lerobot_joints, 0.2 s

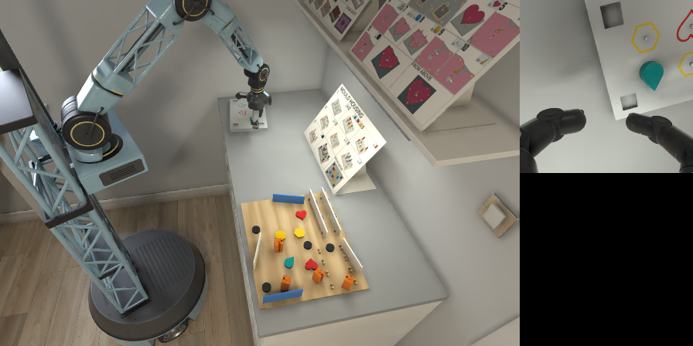R joints 9 45 15 101 -14 30 -30, 759 39 78, 9 7 -99, 74 67 11, 45, tips 0 -35 159, 30 125 156, 0 33 160, -30 125 157. Torso joints 598. Camera 50 -967 966, 41 57 -71, 82 -57 1
{"j1.pos": 9.3, "j2.pos": 44.9, "j3.pos": 15.0, "j4.pos": 101.5, "j5.pos": -13.5, "j6.pos": 30.1, "j7.pos": -29.8, "grip.pos": 29, "thumb_x.pos": 0.0, "thumb_y.pos": -35.5, "thumb_z.pos": 158.5, "index_x.pos": 30.3, "index_y.pos": 125.2, "index_z.pos": 156.4, "middle_x.pos": 0.0, "middle_y.pos": 32.7, "middle_z.pos": 160.2, "ring_x.pos": -30.3, "ring_y.pos": 124.6, "ring_z.pos": 157.1, "t1.pos": 598.3}

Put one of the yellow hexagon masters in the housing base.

{"j1.pos": 16.1, "j2.pos": 42.9, "j3.pos": 16.8, "j4.pos": 105.7, "j5.pos": -15.3, "j6.pos": 29.8, "j7.pos": -37.6, "grip.pos": 29, "thumb_x.pos": 0.0, "thumb_y.pos": -34.9, "thumb_z.pos": 158.0, "index_x.pos": 30.3, "index_y.pos": 125.8, "index_z.pos": 156.2, "middle_x.pos": 0.0, "middle_y.pos": 32.7, "middle_z.pos": 160.1, "ring_x.pos": -30.3, "ring_y.pos": 124.8, "ring_z.pos": 156.9, "t1.pos": 598.3}
